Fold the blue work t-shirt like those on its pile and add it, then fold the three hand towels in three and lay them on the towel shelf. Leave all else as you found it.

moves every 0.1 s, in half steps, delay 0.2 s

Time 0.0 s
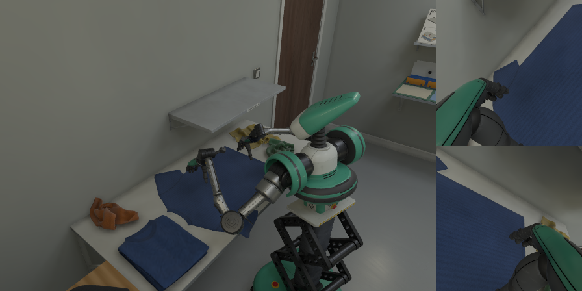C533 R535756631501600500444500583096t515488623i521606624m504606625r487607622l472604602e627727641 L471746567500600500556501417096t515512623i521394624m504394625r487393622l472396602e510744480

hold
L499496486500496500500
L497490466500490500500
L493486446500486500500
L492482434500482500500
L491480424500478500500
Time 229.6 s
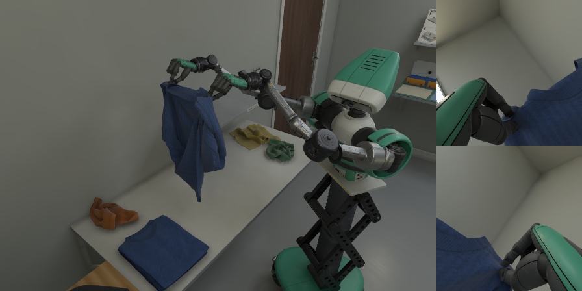C533 R448612551438557446456418464000t514531624i518543623m506545563r490543556l478542551e556651596 L490612510428557461551582526000t513466624i517450625m506455563r490457556l478458551e588649480

hold
R498500500502500500500
R500500500
hold
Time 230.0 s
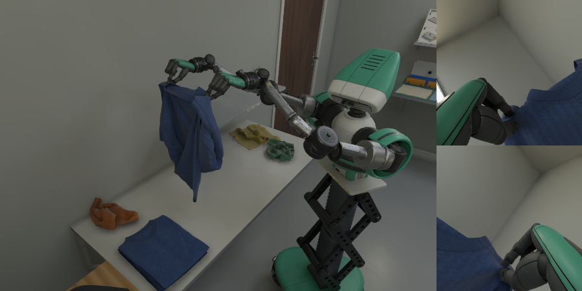C533 R446612552437557447456418464000t514531624i518543623m506545563r490543556l478542551e558645594 L489612511428557461551582527000t513466624i517450625m506455563r490457556l478458551e588647482

hold
hold
hold
hold
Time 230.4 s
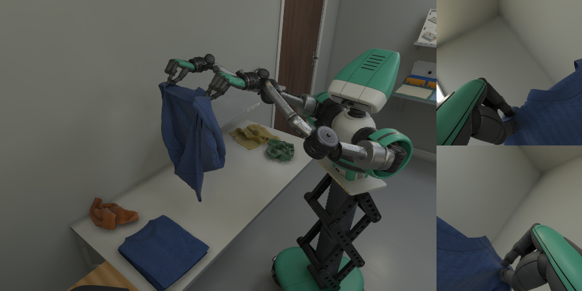C533 R446612552437557447456418463000t514531624i518543623m506545563r490543556l478542551e558644594 L489612511428557461551582527000t513466624i517450625m506455563r490457556l478458551e588647482

hold
hold
hold
hold
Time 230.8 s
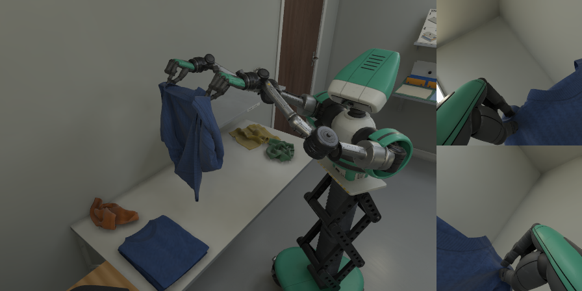C533 R446612552437557447456418463000t514531624i518543623m506545563r490543556l478542551e558644594 L489612511428557461551582527000t513466624i517450625m506455563r490457556l478458551e588647482

hold
hold
hold
hold
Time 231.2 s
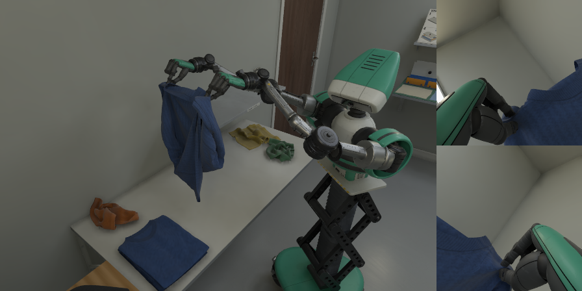C533 R446612552437557447456418463000t514531624i518543623m506545563r490543556l478542551e558644594 L489612511428557461551582527000t513466624i517450625m506455563r490457556l478458551e588647482

hold
hold
hold
hold
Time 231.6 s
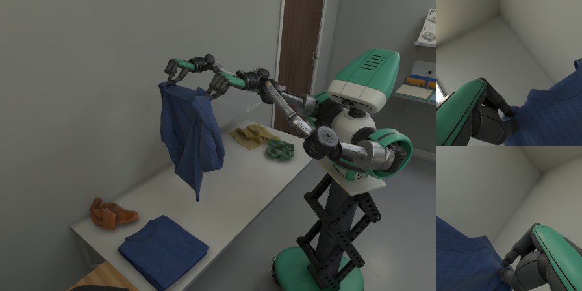C533 R446612552437557447456418463000t514531624i518543623m506545563r490543556l478542551e558644594 L489612511428557461551582527000t513466624i517450625m506455563r490457556l478458551e588647482

hold
hold
hold
hold
